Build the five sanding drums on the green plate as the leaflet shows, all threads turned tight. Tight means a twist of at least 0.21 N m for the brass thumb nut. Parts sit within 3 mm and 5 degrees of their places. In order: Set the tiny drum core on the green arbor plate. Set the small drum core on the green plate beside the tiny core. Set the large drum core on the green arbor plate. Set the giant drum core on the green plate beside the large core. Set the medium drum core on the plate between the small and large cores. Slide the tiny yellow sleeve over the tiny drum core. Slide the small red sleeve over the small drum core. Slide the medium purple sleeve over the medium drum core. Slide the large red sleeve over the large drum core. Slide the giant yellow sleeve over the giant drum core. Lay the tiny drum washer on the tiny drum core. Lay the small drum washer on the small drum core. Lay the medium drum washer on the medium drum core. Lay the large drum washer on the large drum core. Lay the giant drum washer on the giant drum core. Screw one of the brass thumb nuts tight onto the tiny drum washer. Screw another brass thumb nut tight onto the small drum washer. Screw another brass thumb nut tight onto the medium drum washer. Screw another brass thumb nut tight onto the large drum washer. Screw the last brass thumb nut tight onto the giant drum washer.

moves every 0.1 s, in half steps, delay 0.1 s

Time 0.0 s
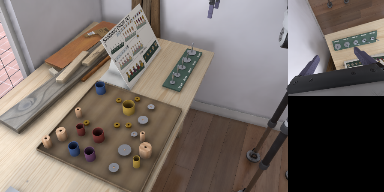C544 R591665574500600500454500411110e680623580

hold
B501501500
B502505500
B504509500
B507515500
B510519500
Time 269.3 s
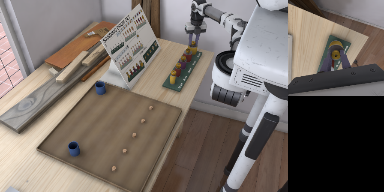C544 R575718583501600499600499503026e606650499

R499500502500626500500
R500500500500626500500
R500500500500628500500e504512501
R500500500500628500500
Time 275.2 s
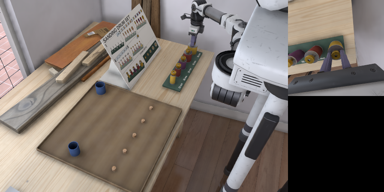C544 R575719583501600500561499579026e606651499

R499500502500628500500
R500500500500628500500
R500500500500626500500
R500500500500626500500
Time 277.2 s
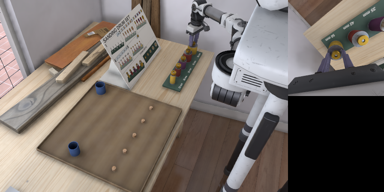C544 R575719583500600500441500419035e606650499

R500500500500372500500
R500500500500372500500
R500500500501372498500
R500500500501372498500
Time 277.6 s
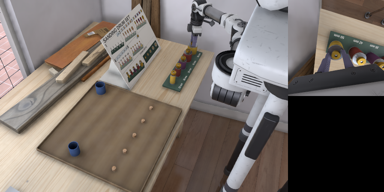C544 R575719583500600499514499401035e606651499

R500500500500372500500
R500500500500372500500
R500500500500372500500
R500500500500370500500
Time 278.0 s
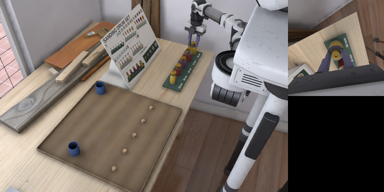C544 R575719583501600500591499459035e606651499

R500500500500370500500
R500500500500372500500
R502500501500380500482
R502500501500422500500
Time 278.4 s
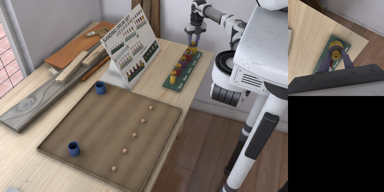C544 R575719583501600500589499546035e606652499

R500500500500468500500
hold
hold
hold
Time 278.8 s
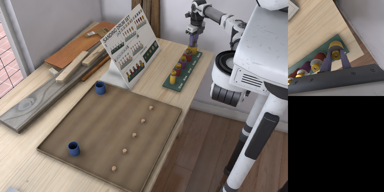C544 R575719583501600500575499566026e606652499

R500500500500508500500
R500500500500550500500
R500500500500596500500
R500500500500622500500
R500500500500628500500
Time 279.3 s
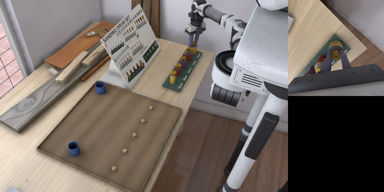C544 R575719583501600500596499528026e606651499

R500500500500628500500
R500500500500628500500
R500500500500628500500
R500500500500628500500
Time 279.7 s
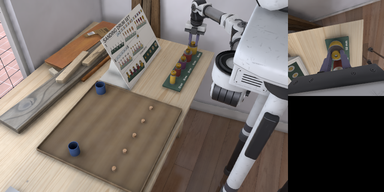C544 R575719583501600500582499443026e606651499

R500500500500628500500
R500500500500622500500
R500500500500580500500
R500500500500536500500
